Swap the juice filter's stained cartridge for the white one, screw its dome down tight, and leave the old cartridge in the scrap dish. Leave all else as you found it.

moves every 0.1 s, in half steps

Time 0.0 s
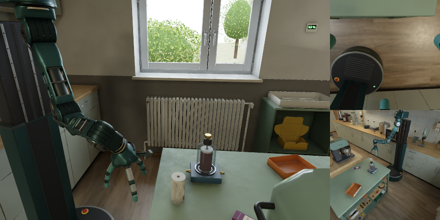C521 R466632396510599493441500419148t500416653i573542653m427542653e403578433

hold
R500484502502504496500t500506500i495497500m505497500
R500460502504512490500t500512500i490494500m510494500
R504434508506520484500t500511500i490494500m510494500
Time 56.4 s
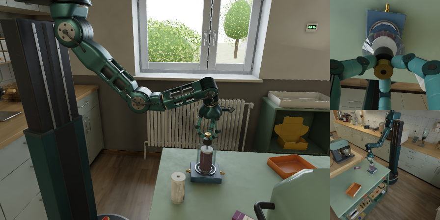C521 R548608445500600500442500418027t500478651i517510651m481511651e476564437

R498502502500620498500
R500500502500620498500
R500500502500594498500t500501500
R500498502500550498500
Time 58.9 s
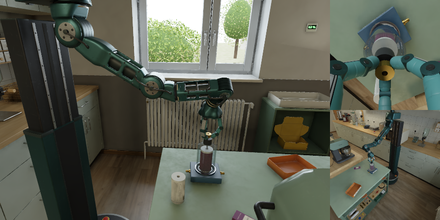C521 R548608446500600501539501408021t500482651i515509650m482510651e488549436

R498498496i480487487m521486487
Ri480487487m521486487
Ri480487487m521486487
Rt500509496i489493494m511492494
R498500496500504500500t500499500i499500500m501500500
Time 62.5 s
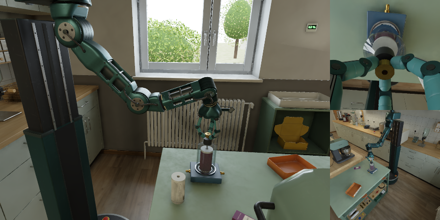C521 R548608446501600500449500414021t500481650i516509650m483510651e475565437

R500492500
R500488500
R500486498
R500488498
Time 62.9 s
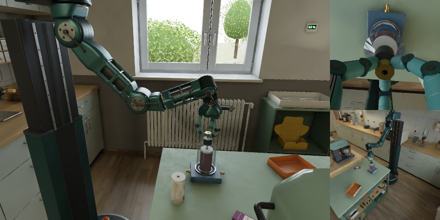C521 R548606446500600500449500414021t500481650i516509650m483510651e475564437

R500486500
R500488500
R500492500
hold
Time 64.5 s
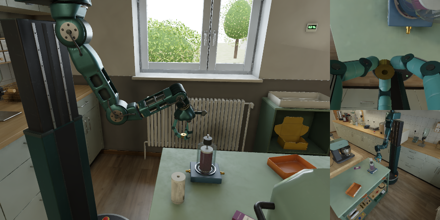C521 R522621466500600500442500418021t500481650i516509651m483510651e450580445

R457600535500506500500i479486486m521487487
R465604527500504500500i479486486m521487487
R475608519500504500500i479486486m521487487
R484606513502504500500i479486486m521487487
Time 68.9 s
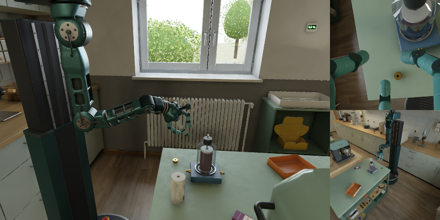C521 R525609464554583511434550443053t500465653i530517652m469518653e419587443

R570446450495518532500
R566458452495514536500
R561466456495510538500
R555472460495510538500
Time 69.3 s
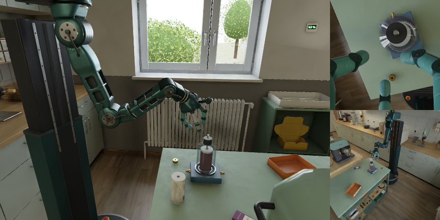C521 R537601455536593504421533449053t500465653i530517652m469518653e446582443

R551476464495510538500
R545486469497512536500
R537496473499514532500
R523510483501514524500
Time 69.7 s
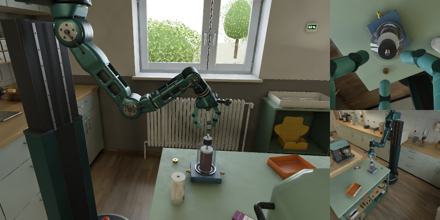C521 R547597447510599500411509455053t500465653i530517652m469518653e468571441

R510516494501510516500
R500512500
R498504500
hold
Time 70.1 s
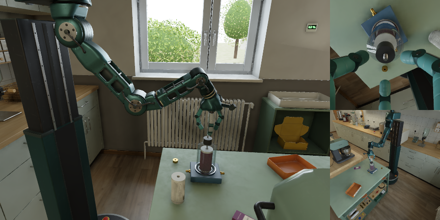C521 R548600446500600500408500461053t500465653i530517652m469518653e471568441

R500500500
R500506500
R500526500
R500544500500500502500
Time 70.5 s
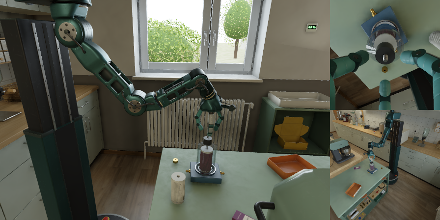C521 R548602446501600500408501461053t500465653i530517652m469518653e470569441

R500552502
R502548502
R500544500
R500536500
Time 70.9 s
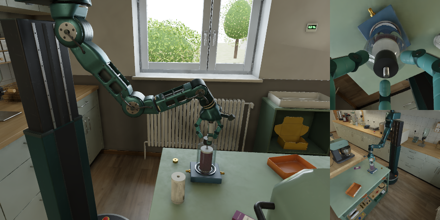C521 R548611446499600500408500461053t500465653i530517652m469518653e468570441

R500520500
R500506500
hold
hold
Rt500505500i498499501m504498500
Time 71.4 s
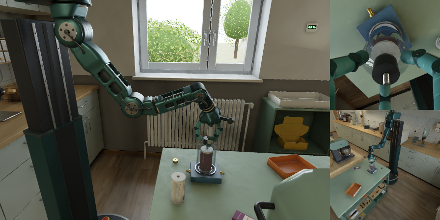C521 R548614446500600500408500461053t500465653i530517652m470518653e468571441

Rt500510500i493496501m509495500
Ri493496500m507496499
Rt500508498i491495497m510494497
Rt500503500i497498500m503498500
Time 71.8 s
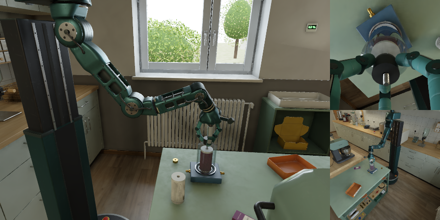C521 R548614446500600500408500461035t500475652i523513652m477513652e468571441

Rt500503499i497498499m503498499
Rt500511496i487492494m513492494
Rt500519491i477487487m523487487
R500494500t500521490i475485485m526485485
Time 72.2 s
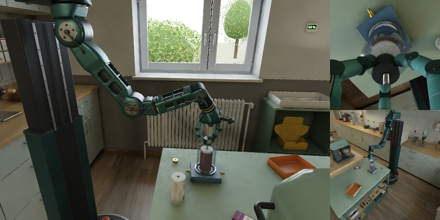C521 R548615446500600500408500461031t500477652i521512651m479512652e468571441

R500476500
R500452500
R500424500
R500404500
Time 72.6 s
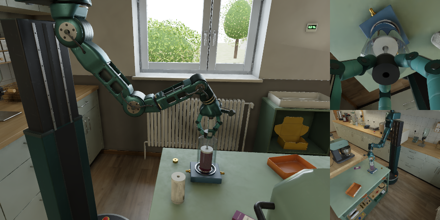C521 R548603446500600500408500461031t500477652i521512651m479512652e469569441

R500390500
R500388500
R500386500
R500386500
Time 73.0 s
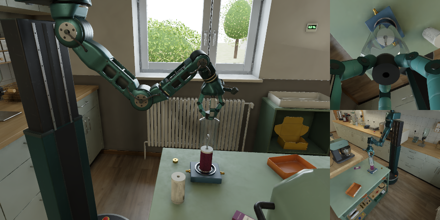C521 R548583446500600500408500461031t500477652i521512651m479512652e477563441

R498386506500496500500
R497392516500494500500
R491414534500492502500
R486442556498492502500
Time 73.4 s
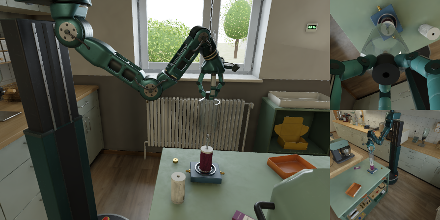C521 R547561451500600500410500457031t500477652i521512651m479512652e486553442

R479478581498492500500
R475508595500492500500
R475540595500490502500
R479562583500490500500
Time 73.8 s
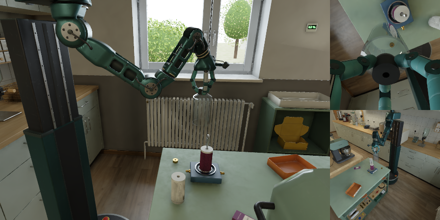C521 R542564469500600499413499451031t500477652i521512651m479512652e484554452

R482584565500490500500
R486596548502492500500
R489602536502492500500
R493606526502492500500
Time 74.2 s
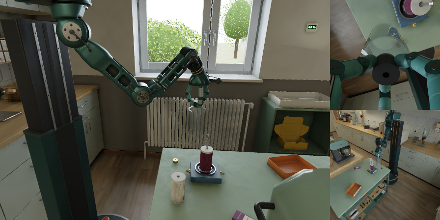C521 R540582478500600500416499446031t500477652i521512651m479512652e474564457

R495610520500494500500
R494610514500494498500
R496608508500494498500
R498600504
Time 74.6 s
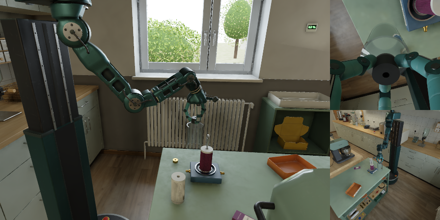C521 R539607482500600499418499442031t500477652i521512651m479512652e465571456

R498580502502496500500
R498556500
R502526500
R500508500500500498500
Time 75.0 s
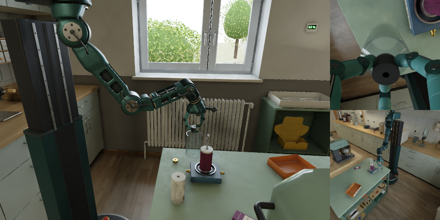C521 R539617482499600500419500441031t500477652i521512651m479512652e462573455

hold
hold
R500514500
R500530500
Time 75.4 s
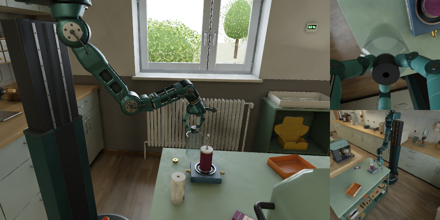C521 R539620482500600500419500441031t500477652i521512651m479512652e462573455

R500532500
R500518500
R500508500i475487486m525487485
hold
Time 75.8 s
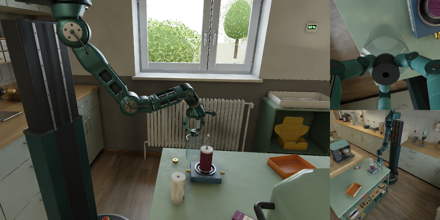C521 R539623482500600500419500441031t500477652i521512651m479512651e461574455

Ri475487486m525487485
Ri475487486m525487485
Rt500515494i481490491m520490490
Rt500505498i493496497m507496497
Rt500499500i501500500m499500500
Rt500499500m499501500
Rt500499500i501501500m499501500
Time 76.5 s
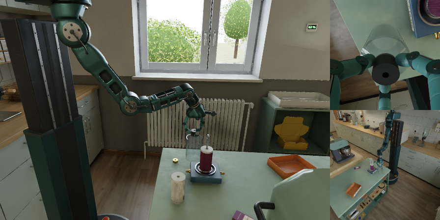C521 R539623482500600500419500441035t500475652i523513652m478513652e461574455

R500488500t500498500i502501500m498501500
R500472500t500493500i505503500m495503500
R502450498500502500500t500487500i510506501m490506501
R502436492500506500500t500483500i513508501m487507501
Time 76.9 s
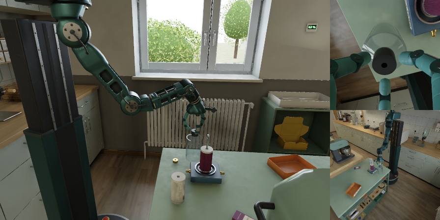C521 R539616482500600500419500442052t500465652i530517652m471517652e462573455

R507422476500510500500t500488500i510506500
R511420458500512500500t500495500i505503500
R518430435500512500500i502501500
R521448419500512502500
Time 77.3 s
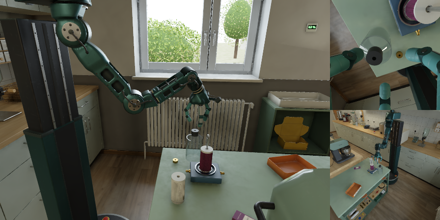C521 R542601472501600500414501449069t500457652i537521652m463521653e466571453

R523464409500512502500
R523474405500510500500
R523486407500510500500
R521496415498510500500
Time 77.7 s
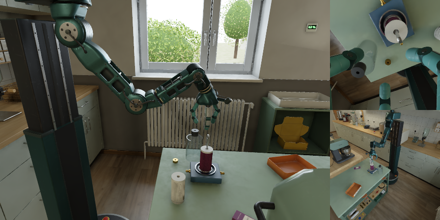C521 R546597453500600500410500455069t500457652i537521652m463521653e471568445

R516512437498510500500
R511522464500510500500
R503518484
hold
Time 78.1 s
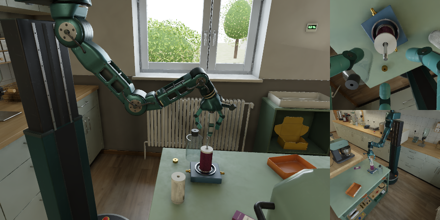C521 R548600446500600500408500460069t500457652i537521652m463521653e471568441

hold
hold
R500522500
R502544500
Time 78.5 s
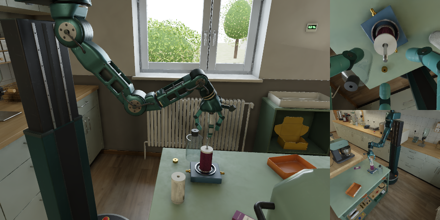C521 R548603446500600500408500460069t500457652i537521652m463521653e471568441

R500564500
R500572502
R500576500
R500572500
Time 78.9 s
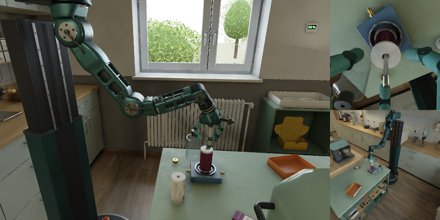C521 R548617446500600500408500460069t500457652i537521652m463521653e468571441

R500560500
R500550500
R500542500
R498536500
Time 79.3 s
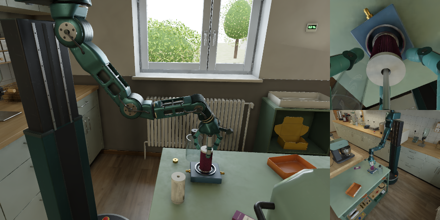C521 R548628446500600500408500460069t500457652i537521652m463521653e466572441

R500522500
hold
hold
hold
Rt500506500i495497500m505497500
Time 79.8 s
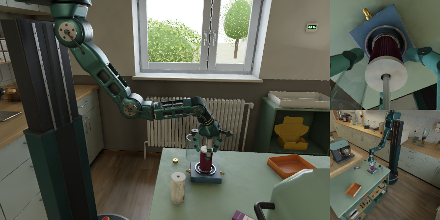C521 R548629446500600500408500460069t500457652i537521652m463521653e466572441

Rt500511500i490494500m510494500
Rt500512500i490494500
Rt500504499i494497499m506496498
Rt500508497i488493496m513493495
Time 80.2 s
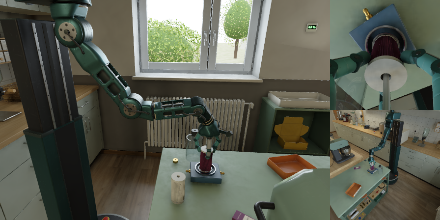C521 R548629446500600500408500460052t500466652i530517653m470517653e466572441

Rt500514495i481489492m520488491
R500488500t500515495i480488491m520488491
R500470500
R500444500t500513495
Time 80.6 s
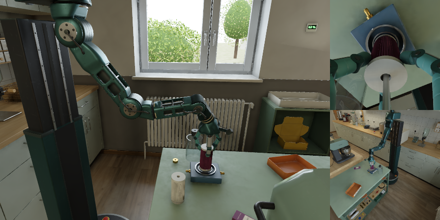C521 R548626446500600500408500460049t500468652i529517652m471517652e466572441

R500416500
R500396500
R500388500
R500384500
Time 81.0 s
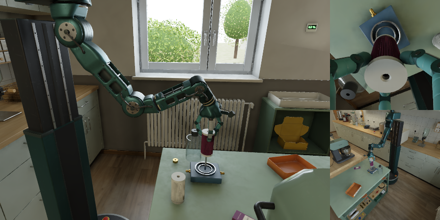C521 R548607446501600500408501460049t500468651i529517652m471517652e469570441

R500384500
R500384500
R500384500
R500394492
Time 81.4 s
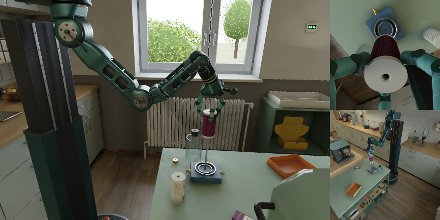C521 R548581446501600500408501460049t500468651i529517652m471517652e477563441

R497414478
R493448454
R490484428
R487520412
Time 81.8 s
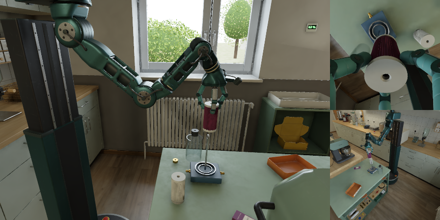C521 R547573435500600500408500460049t500468651i529517652m471517652e481558435

R487552412
R488576424498502500500
R490592442
R493604458
